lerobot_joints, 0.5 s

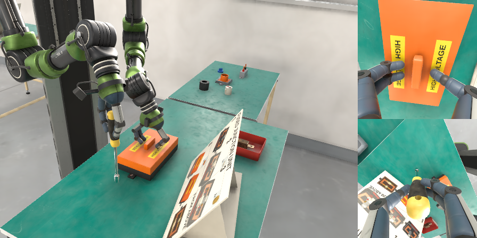R joints -29 11 110 -15 -83 -160, 522 -12 285, 0 0 -100, -100 -9 0, 22, tips 0 -21 145, 12 15 146, -12 20 146. L joints -20 -22 106 -32 -65 -115, 340 176 67, -6 -4 -100, 81 58 -7, 47, tips 0 33 133, 12 -32 134, -12 -32 134. Torso joints 838. Base. Camera 1154 -188 685, -75 44 -49, 48 87 6
{"right_j1.pos": -28.8, "right_j2.pos": 10.6, "right_j3.pos": 109.8, "right_j4.pos": -15.1, "right_j5.pos": -82.8, "right_j6.pos": -159.7, "right_grip.pos": 17, "right_thumb_x.pos": 0.0, "right_thumb_y.pos": -21.1, "right_thumb_z.pos": 144.9, "right_index_x.pos": 11.5, "right_index_y.pos": 15.2, "right_index_z.pos": 145.9, "right_middle_x.pos": -11.5, "right_middle_y.pos": 19.8, "right_middle_z.pos": 145.6, "left_j1.pos": -20.1, "left_j2.pos": -22.5, "left_j3.pos": 106.3, "left_j4.pos": -32.5, "left_j5.pos": -65.4, "left_j6.pos": -115.4, "left_grip.pos": 37, "left_thumb_x.pos": 0.0, "left_thumb_y.pos": 32.6, "left_thumb_z.pos": 132.8, "left_index_x.pos": 11.5, "left_index_y.pos": -31.8, "left_index_z.pos": 134.2, "left_middle_x.pos": -11.5, "left_middle_y.pos": -31.7, "left_middle_z.pos": 133.9, "t1.pos": 837.9, "forward.pos": 0.0, "left.pos": 0.0, "turn_left.pos": 0.0}

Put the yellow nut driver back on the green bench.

{"right_j1.pos": -28.7, "right_j2.pos": 10.6, "right_j3.pos": 109.7, "right_j4.pos": -15.1, "right_j5.pos": -82.8, "right_j6.pos": -159.7, "right_grip.pos": 5, "right_thumb_x.pos": 0.0, "right_thumb_y.pos": 4.5, "right_thumb_z.pos": 134.5, "right_index_x.pos": 11.5, "right_index_y.pos": -5.5, "right_index_z.pos": 137.0, "right_middle_x.pos": -11.5, "right_middle_y.pos": -4.3, "right_middle_z.pos": 135.0, "left_j1.pos": -4.1, "left_j2.pos": -20.3, "left_j3.pos": 116.6, "left_j4.pos": -28.5, "left_j5.pos": -72.6, "left_j6.pos": -127.8, "left_grip.pos": 47, "left_thumb_x.pos": 0.0, "left_thumb_y.pos": 38.0, "left_thumb_z.pos": 136.5, "left_index_x.pos": 11.5, "left_index_y.pos": -38.0, "left_index_z.pos": 138.2, "left_middle_x.pos": -11.5, "left_middle_y.pos": -37.8, "left_middle_z.pos": 138.0, "t1.pos": 837.8, "forward.pos": 0.0, "left.pos": 0.1, "turn_left.pos": 0.0}
